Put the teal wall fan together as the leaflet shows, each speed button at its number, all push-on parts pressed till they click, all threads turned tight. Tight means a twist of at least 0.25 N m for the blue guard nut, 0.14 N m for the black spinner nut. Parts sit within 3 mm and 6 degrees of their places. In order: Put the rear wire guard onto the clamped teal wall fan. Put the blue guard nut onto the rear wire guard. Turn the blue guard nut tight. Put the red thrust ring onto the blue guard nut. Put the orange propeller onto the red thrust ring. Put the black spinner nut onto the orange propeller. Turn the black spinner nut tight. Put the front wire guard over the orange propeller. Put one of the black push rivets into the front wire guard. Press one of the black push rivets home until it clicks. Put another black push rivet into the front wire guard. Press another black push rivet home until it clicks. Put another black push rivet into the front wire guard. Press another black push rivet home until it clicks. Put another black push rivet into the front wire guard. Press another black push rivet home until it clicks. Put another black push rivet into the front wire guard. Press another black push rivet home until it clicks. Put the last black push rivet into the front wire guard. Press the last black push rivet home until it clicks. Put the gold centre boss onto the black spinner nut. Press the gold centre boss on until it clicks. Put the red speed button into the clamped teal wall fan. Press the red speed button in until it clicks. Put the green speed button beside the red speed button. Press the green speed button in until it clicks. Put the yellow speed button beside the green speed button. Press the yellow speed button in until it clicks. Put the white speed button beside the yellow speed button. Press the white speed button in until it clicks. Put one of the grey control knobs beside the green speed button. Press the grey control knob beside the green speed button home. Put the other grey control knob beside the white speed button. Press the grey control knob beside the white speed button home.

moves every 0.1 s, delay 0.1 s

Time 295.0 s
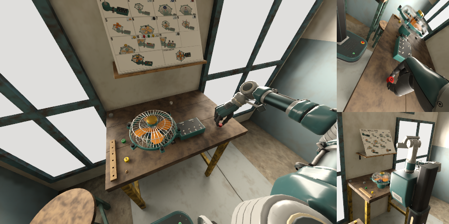C541 R575621362501600500402501481006t515531624i516559625m507544568r490540561l479541554e610563304 E479543

R474478496499513500500m500500497r500501497l500500498
R461480492499520500500e522507442
R452483490500524500500m500500497r500501498l500501498e521509441
R447486489500526501500e519510445
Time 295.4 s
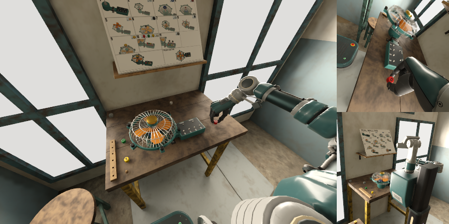C541 R562612358501600499400501501006t515531624i516559625m507544565r490541557l479541552e613562299 E479543

R445488489499526501500
R445489489499527501500m500501499r499501499
R447490489499527501500
R448491489500527501500
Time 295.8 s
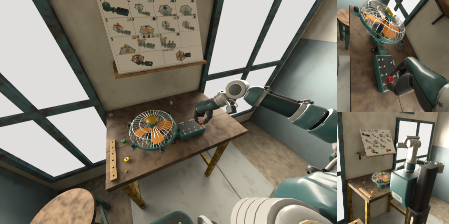C541 R540607353502600500407502537007t515531624i516559625m507545563r490542556l478542551e613562298 E479543

R455495491499524501500
R464502495499519500500
R477510498499513501500
R488516500
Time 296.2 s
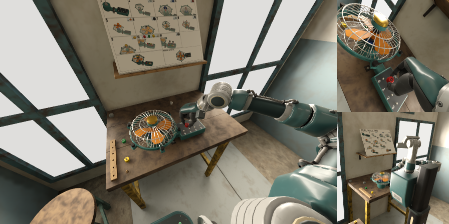C541 R523607348502600499423502564007t515531624i516559625m507545563r490542556l478542551e609561307 E479543

R496514502500502501500
R499508502
hold
hold
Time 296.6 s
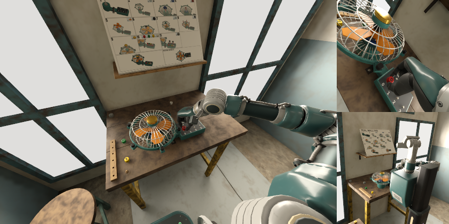C541 R521611348501600499424501565007t515531624i516559625m507545563r490542556l478542551e609562307 E479543

hold
hold
hold
R500499504
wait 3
R499503503
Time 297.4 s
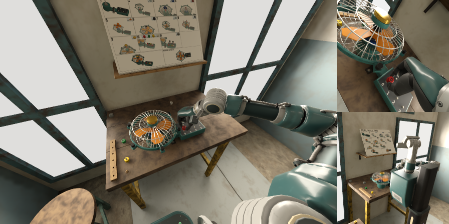C541 R522611348501600499424501565007t515531624i516559625m507545563r490542556l478542551e609562307 E479543

R500506503500499500500
R500508502499498500500
R500508502
R500508502
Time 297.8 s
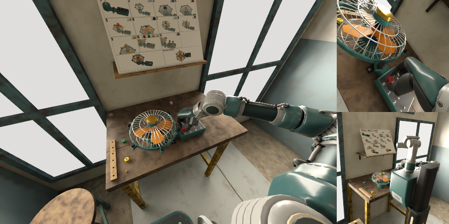C541 R522613348502600499423502564007t515531624i516559625m507545563r490542556l478542551e609562307 E479543

R500506503
R500504503
hold
hold
